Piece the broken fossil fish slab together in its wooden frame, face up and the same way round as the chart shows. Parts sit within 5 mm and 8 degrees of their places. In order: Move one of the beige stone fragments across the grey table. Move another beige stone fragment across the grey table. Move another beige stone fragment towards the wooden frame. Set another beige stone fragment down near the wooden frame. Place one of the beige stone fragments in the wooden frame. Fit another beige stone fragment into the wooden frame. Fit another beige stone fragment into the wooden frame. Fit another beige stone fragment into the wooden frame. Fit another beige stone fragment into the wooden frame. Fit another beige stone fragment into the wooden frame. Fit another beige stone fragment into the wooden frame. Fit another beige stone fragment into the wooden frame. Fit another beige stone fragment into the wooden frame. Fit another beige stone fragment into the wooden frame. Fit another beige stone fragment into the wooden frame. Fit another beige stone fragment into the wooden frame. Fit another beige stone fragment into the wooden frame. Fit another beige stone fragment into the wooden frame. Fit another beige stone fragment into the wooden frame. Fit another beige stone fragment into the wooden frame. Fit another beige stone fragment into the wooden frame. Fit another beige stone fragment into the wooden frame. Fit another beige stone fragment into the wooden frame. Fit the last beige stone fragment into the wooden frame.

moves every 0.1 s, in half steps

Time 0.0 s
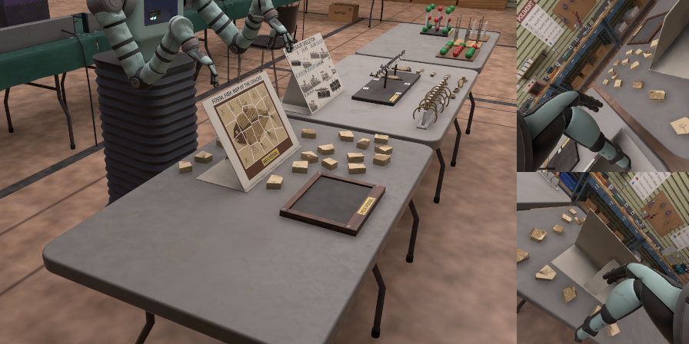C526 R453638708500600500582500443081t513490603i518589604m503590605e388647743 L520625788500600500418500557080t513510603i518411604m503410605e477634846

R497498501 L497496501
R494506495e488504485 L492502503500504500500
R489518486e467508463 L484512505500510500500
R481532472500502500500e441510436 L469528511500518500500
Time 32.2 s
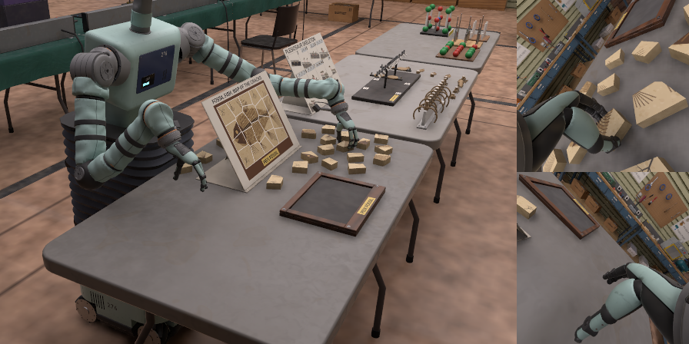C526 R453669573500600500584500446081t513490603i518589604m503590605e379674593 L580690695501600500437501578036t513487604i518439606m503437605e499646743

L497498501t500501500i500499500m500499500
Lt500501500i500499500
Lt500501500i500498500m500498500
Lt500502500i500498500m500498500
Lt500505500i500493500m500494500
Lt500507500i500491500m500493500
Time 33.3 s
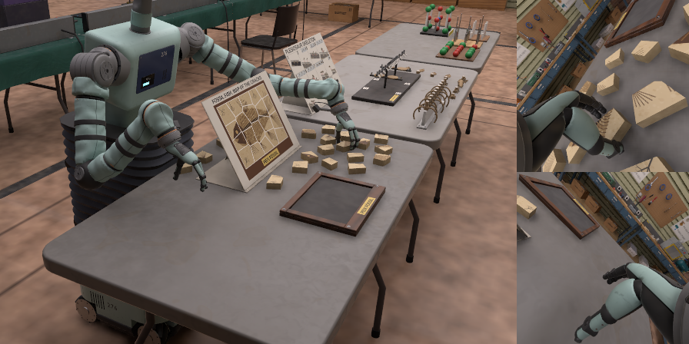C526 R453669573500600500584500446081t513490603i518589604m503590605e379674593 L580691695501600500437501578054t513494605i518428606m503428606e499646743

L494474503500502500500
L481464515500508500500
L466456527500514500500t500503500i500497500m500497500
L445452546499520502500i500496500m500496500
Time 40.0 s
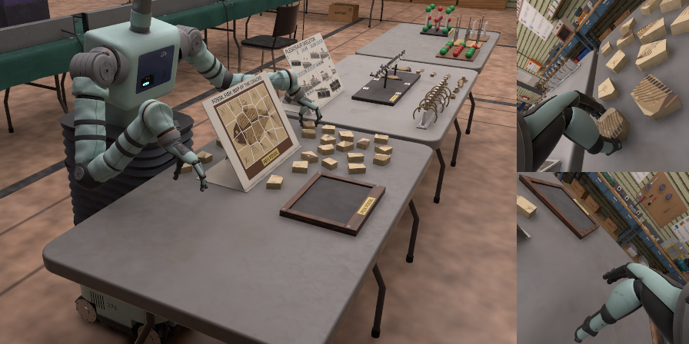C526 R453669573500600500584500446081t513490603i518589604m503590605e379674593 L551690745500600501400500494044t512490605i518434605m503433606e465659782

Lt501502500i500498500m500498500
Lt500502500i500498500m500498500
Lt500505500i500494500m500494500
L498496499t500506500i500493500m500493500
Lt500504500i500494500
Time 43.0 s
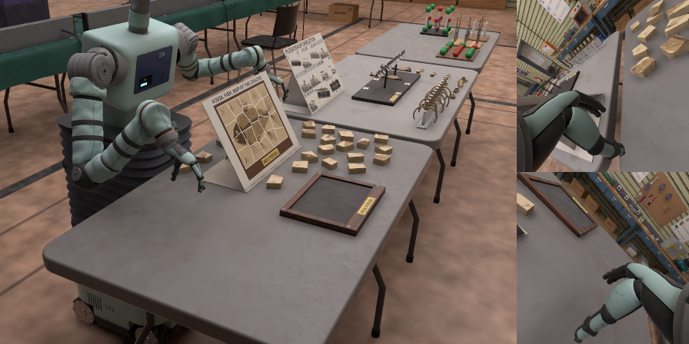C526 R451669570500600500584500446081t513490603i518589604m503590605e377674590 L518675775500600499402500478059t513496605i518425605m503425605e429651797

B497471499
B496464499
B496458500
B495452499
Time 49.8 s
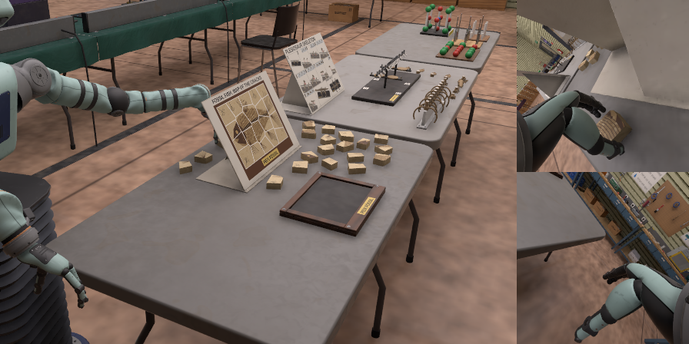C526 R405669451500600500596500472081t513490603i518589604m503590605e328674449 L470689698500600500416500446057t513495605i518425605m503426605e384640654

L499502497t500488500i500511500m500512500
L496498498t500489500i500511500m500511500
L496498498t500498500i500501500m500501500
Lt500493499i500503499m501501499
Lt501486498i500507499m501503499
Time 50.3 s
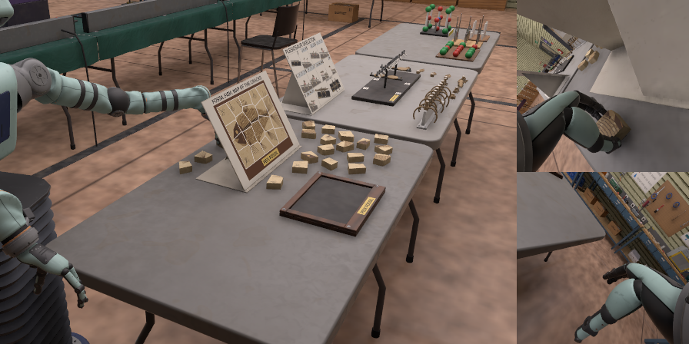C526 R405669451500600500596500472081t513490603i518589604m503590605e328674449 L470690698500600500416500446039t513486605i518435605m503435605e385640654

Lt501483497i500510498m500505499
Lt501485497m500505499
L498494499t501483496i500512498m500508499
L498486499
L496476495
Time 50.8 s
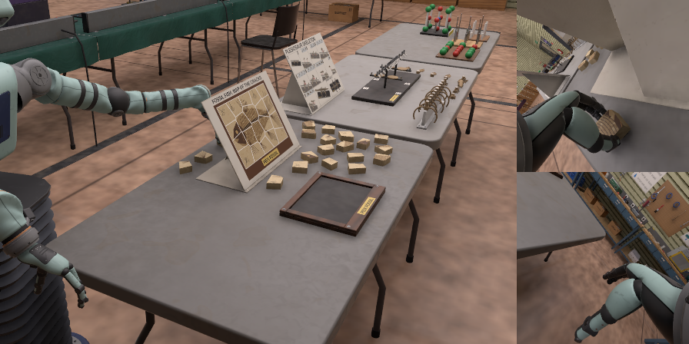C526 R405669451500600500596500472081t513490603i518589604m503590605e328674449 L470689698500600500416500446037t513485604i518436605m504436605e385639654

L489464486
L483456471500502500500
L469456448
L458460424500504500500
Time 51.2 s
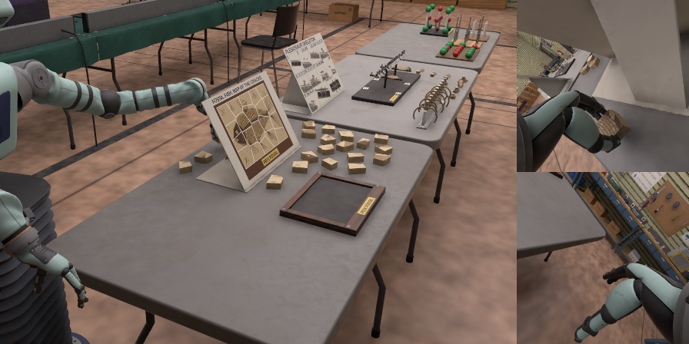C526 R405669451500600500596500472081t513490603i518589604m503590605e328674449 L467682692500600501416500446037t513485604i518436605m504436605e376643658

L449472411
L448484405497504501500e445538501
L448492405
L448496405499504502500
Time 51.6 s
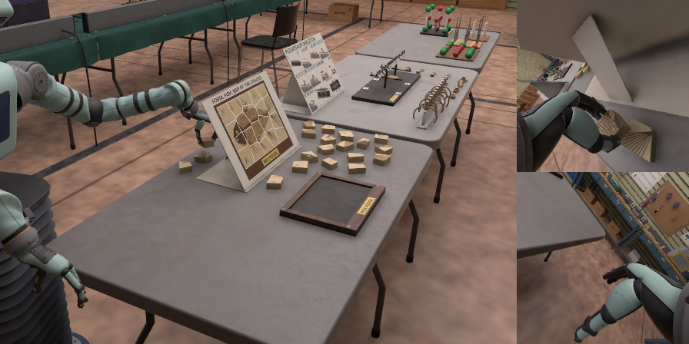C526 R405669451500600500596500472081t513490603i518589604m503590605e328674449 L456679672500600501414501448037t513485604i518436605m504436605e363651659

L449498404
L449496404497504501500
L448496405
L446498404499504502500
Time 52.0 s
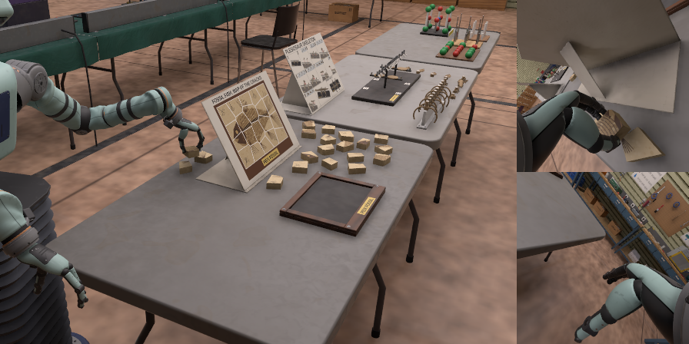C526 R405669451500600500596500472081t513490603i518589604m503590605e328674449 L444679648501600501413501451037t513485604i518436605m504436605e355657657

L449498404
L453496404499502502500
L471496399499504502500
L494498395
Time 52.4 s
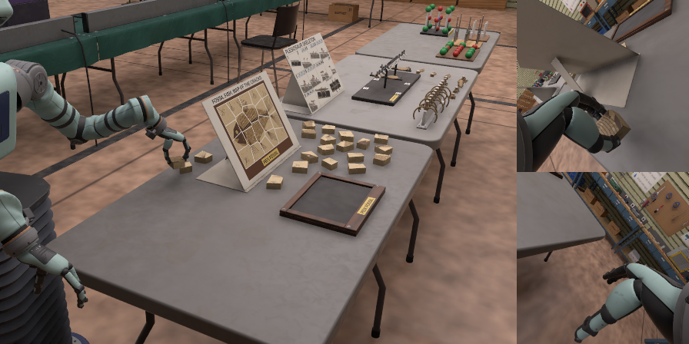C526 R405669451500600500596500472081t513490603i518589604m503590605e328674449 L436679627500600501412501453036t513485604i518436605m504436605e354663651

L526498403497504501500
L552496412
L567496420499504502500t502482497i499511498m500507498
L573496425500504500500
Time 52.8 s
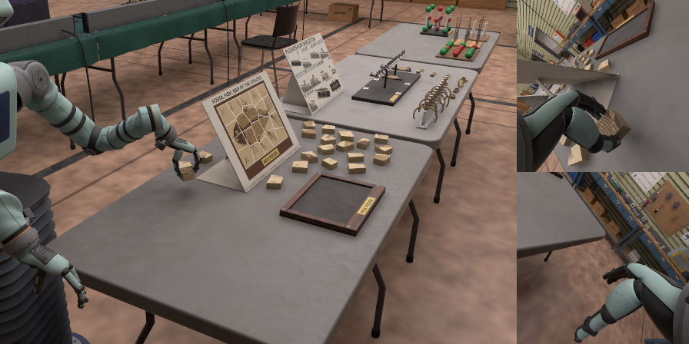C526 R405669451500600500596500472081t513490603i518589604m503590605e328674449 L448679608499600501411500455037t513486604i518436605m504436605e370667638

L576494427498504499500
L575494429
L575494429499504497500
L575496429e569464450
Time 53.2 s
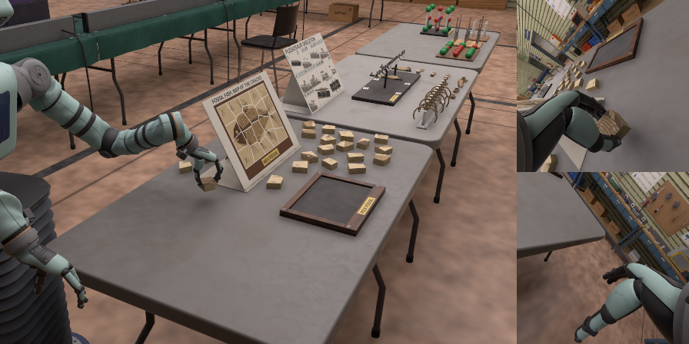C526 R405669451500600500596500472081t513490603i518589604m503590605e328674449 L466679592499600501410499457036t514486605i518436605m503436605e386663624

L577496430499504497500
L577496430
L577500430499504497500
L574504430
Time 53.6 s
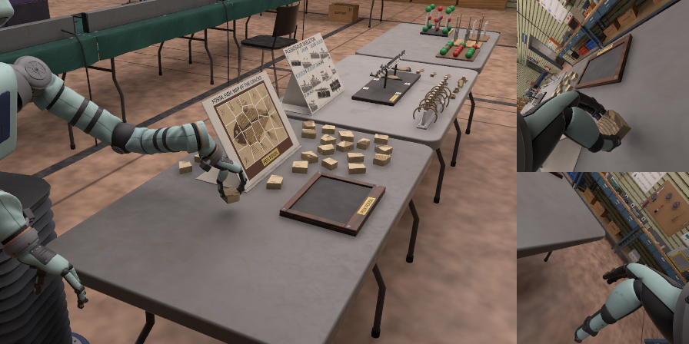C526 R405669451500600500596500472081t513490603i518589604m503590605e328674449 L483680576499600501409500459036t514486605i518436605m503436605e401653611

L565510439496504498500
L551514454
L530510473499504497500
L513504489
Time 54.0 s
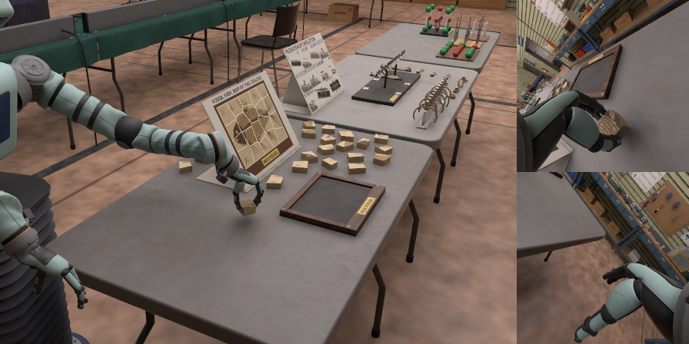C526 R405669451500600500596500472081t513490603i518589604m503590605e328674449 L493683567499600501408499461036t514486605i518436605m503436605e408643599

hold
Lt500482496
L496498503
hold
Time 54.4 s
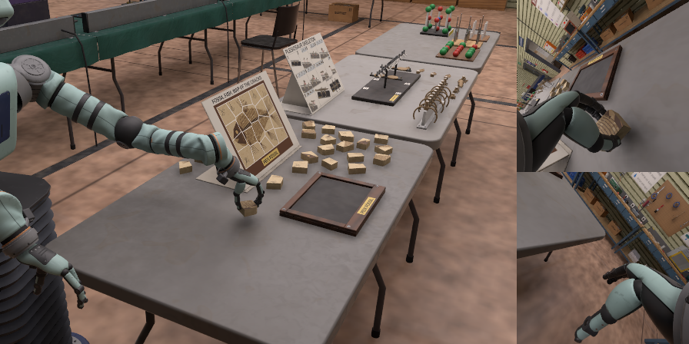C526 R405669451500600500596500472081t513490603i518589604m503590605e328674449 L493683567500600500408500462036t513486605i518436605m503436605e408643598

hold
hold
hold
L498496504
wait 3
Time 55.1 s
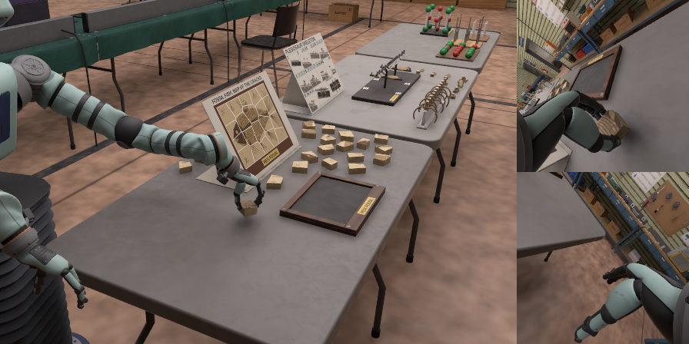C526 R405669451500600500596500472081t513490603i518589604m503590605e328674449 L493683567500600500408500462036t513486605i518436605m503436605e408643599

L497508501500502500500
L498520499
L498524499500502500500
L497520501
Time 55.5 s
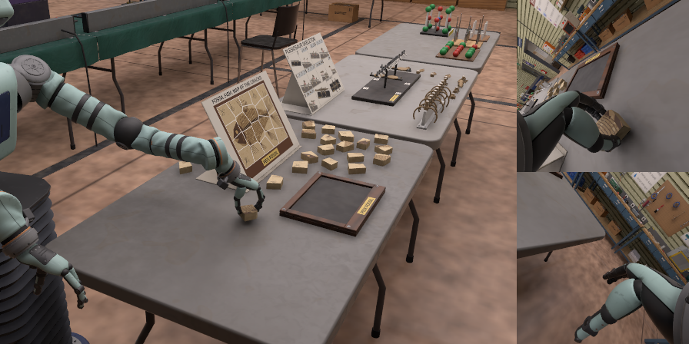C526 R405669451500600500596500472081t513490603i518589604m503590605e328674449 L494688567499600501407500463036t513486605i518436605m503436605e408644598

L497512501
L497506501t500486498i500508499m500506499
L497502501500500500500t500495500i500503500m500502500
Lt500501500i500499500m500499500
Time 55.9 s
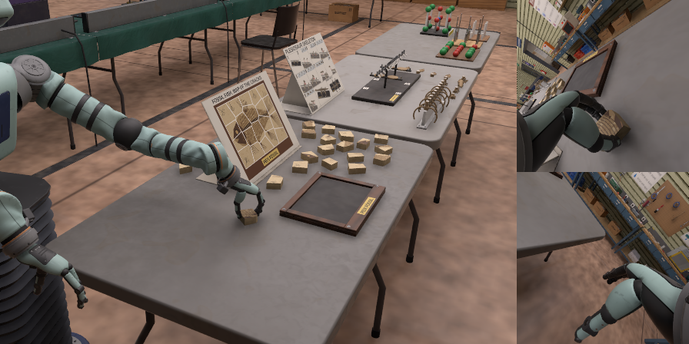C526 R405669451500600500596500472081t513490603i518589604m503590605e328674449 L494690567499600501407500463037t513486605i518436605m503436605e407644597

Lt500501500i500499500m500499500
Lt500502500i500498500m500498500
Lt500502500i500498500m500498500
Lt500506500i500494500m500494500
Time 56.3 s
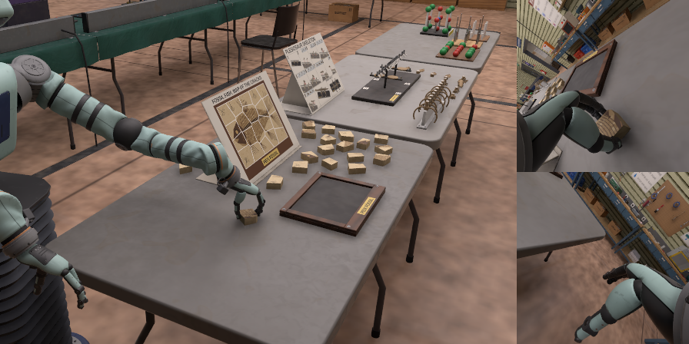C526 R405669451500600500596500472081t513490603i518589604m503590605e328674449 L494690567499600501407500463043t513489605i518433605m503433605e407644597

Lt500507500i500493500m500493500
Lt500505500i500495500
hold
hold
hold
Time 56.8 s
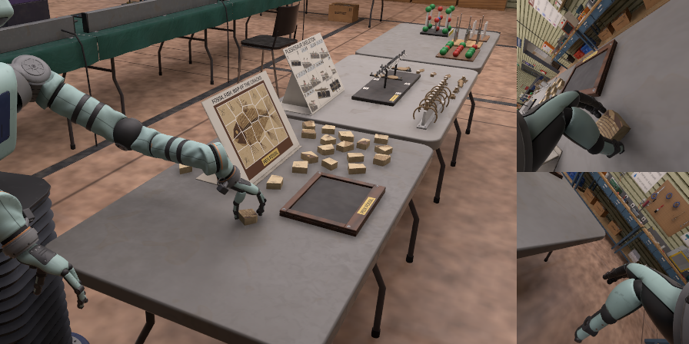C526 R405669451500600500596500472081t513490603i518589604m503590605e328674449 L494690567499600501407500463054t513494605i518428605m503427605e407644597

L496486503
L494474503500502500500
L482464513500510500500
L467458528500520500500t500503500i500496500m500497500e487518563
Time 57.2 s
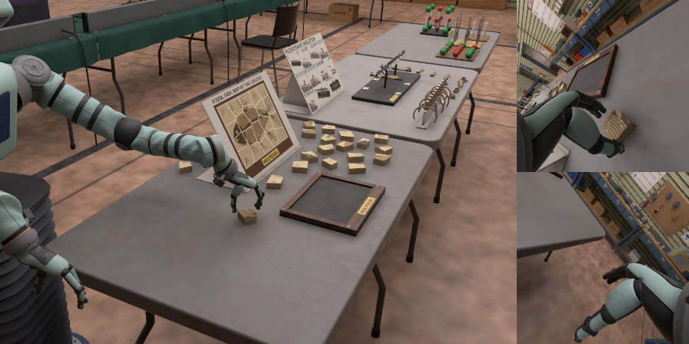C526 R405669451500600500596500472081t513490603i518589604m503590605e328674449 L492686568499600501406500466054t513494605i518428605m503427605e407646601

L450456548500530500500t500504500m500496500
L433458564499538502500
L423466570499540502500
L420478571500540500500
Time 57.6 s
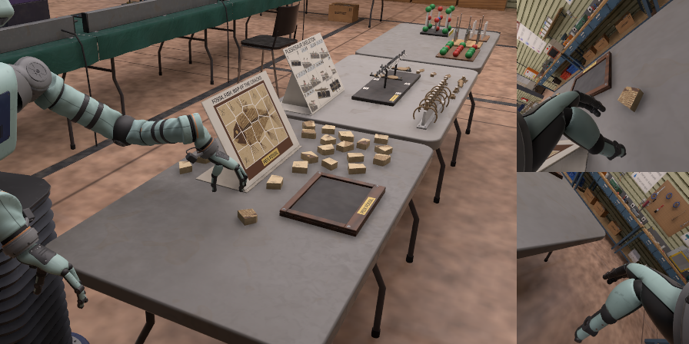C526 R405669451500600500596500472081t513490603i518589604m503590605e328674449 L477677582501600501400501496062t513498605i518424605m503423605e398652623

L423490570499540502500
L423496570499540502500
L422498572499540502500
L420498571499540502500
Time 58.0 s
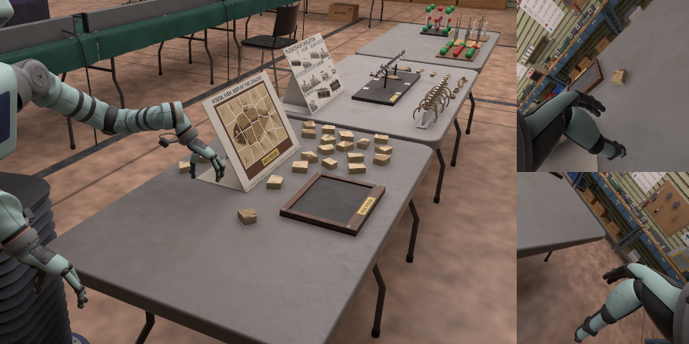C526 R405669451500600500596500472081t513490603i518589604m503590605e328674449 L460677598501600500403501526062t513498605i518424605m503423605e382652645

L421498569499540502500
L423498570499540502500
L423498570501540503500
L426498574501540503500e421470552
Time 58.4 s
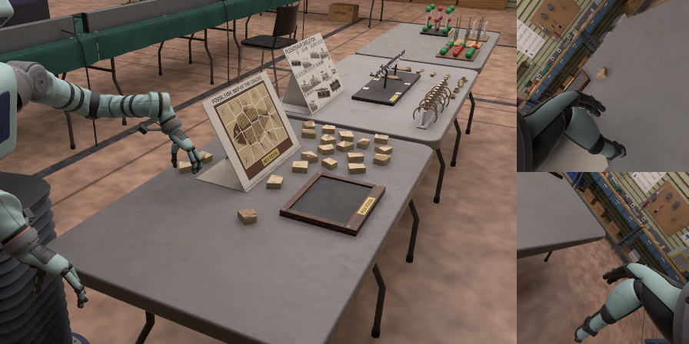C526 R405669451500600500596500472081t513490603i518589604m503590605e328674449 L443677613501600500416500553062t513498605i518424605m503423605e364646662

L440498581499540502500e429474537
L457500591499540502500e448476527
L485506598502540501500e479484514
L507514599502540501500e512492502
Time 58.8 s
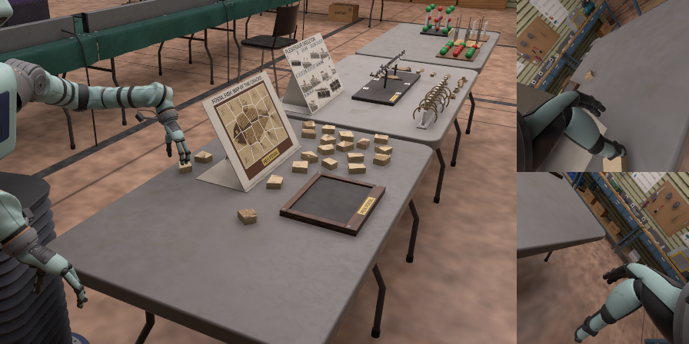C526 R405669451500600500596500472081t513490603i518589604m503590605e328674449 L436678633501600500436500577062t513498605i518424605m503423605e352642668

L518518586499538502500e532496494
L517520567500536500500
L509516539503530499500
L502508517502520501500
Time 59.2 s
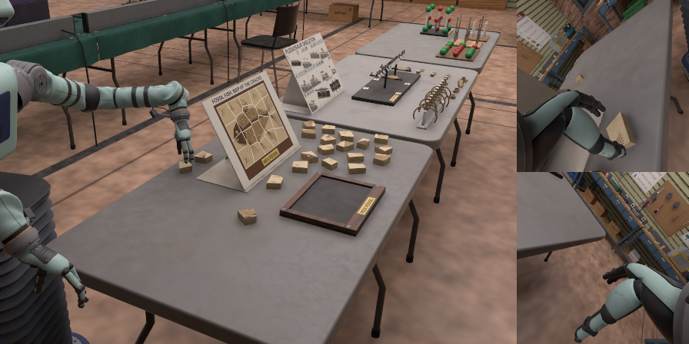C526 R405669451500600500596500472081t513490603i518589604m503590605e328674449 L439683646500600499457501590062t513498605i518424605m503423605e359641667

hold
hold
L498496499501500498500
hold
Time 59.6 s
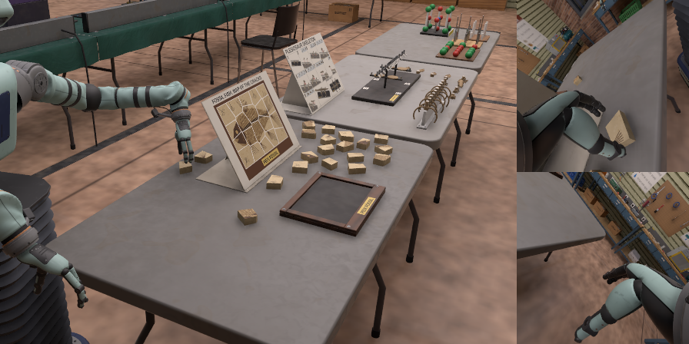C526 R405669451500600500596500472081t513490603i518589604m503590605e328674449 L439683646500600500459501591062t513498605i518424605m503423605e360641666

hold
hold
hold
L497498496
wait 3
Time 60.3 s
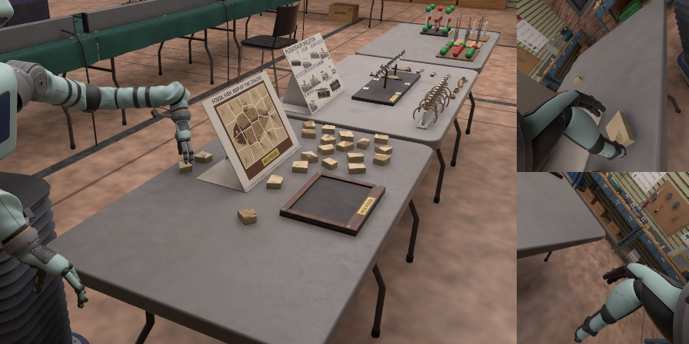C526 R405669451500600500596500472081t513490603i518589604m503590605e328674449 L439683646500600500459500591062t513498605i518424605m503423605e360641666

L498510499
L496524498502500501500
L496526498
L498522499t500499500i500502500m500503500
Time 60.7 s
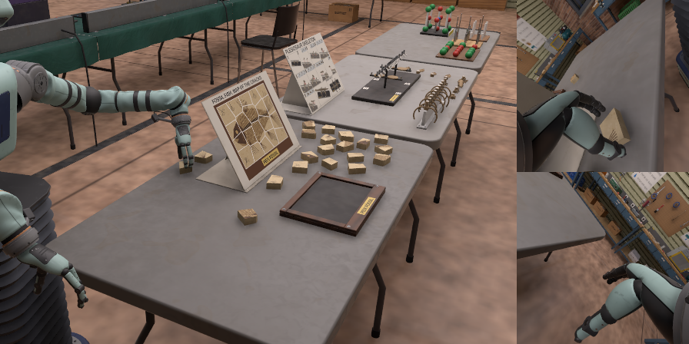C526 R405669451500600500596500472081t513490603i518589604m503590605e328674449 L439688646500600500459500591062t513498605i518424605m503423605e360644665

L498512499t500493500i500508500m500508500
L498502499t500490500i500512500m500512500
L498498499t500490500i500511500m500511500
L498498499t500491500i500501500m500505500
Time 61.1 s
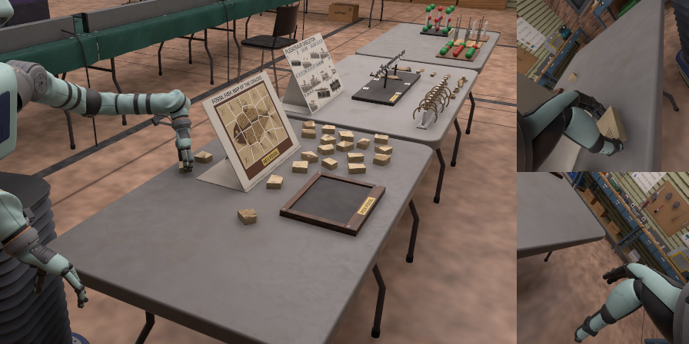C526 R405669451500600500596500472081t513490603i518589604m503590605e328674449 L439690646500600500459500591045t513491605i518433606m503434606e360645664

Lt500500499i500502500m500500499
Lt500493499i500506499m500502499
Lt501487498i500512498m500505498
Lt501484498i499512498
Lt501482497i499514498m500507499
L496486498t501482497
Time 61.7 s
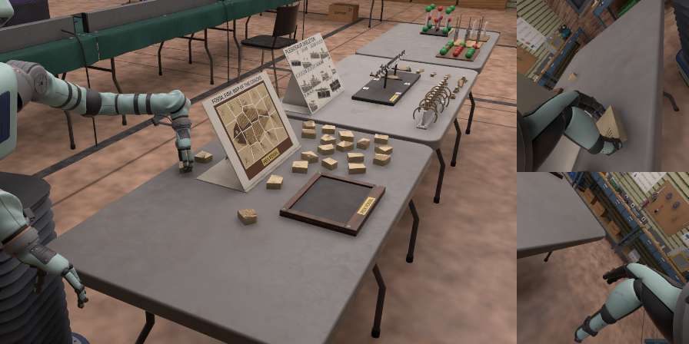C526 R405669451500600500596500472081t513490603i518589604m503590605e328674449 L439690646500600500459500591042t513490604i517435605m503435605e360645664

L496476495
L494466486500498500500
L490460468
L484458440500494500500
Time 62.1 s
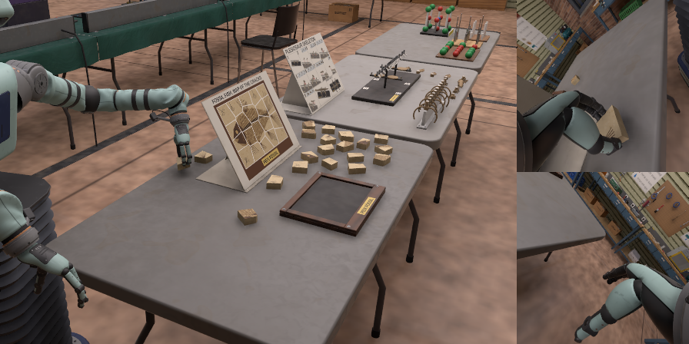C526 R405669451500600500596500472081t513490603i518589604m503590605e328674449 L438684642500600501458499591041t513489604i517435605m503437605e359642666

L479462415500492500500
L488474401498492499500e505508494
L507484395497490501500e527518483
L530492398497490501500
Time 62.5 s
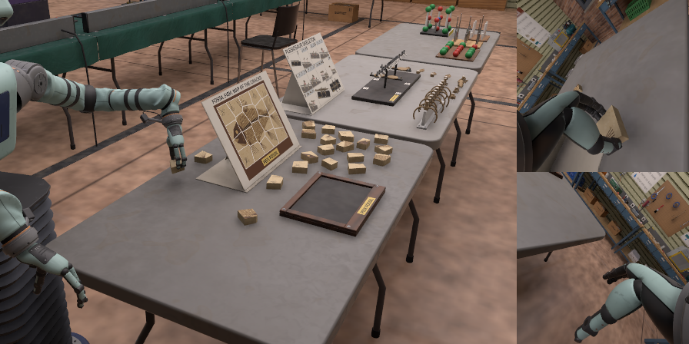C526 R405669451500600500596500472081t513490603i518589604m503590605e328674449 L436679625500600501453499588041t513489604i517435605m503437605e360642666

L548496403498492499500
L558494406498490499500
L560494407498490499500
L558494406499490497500e573524432
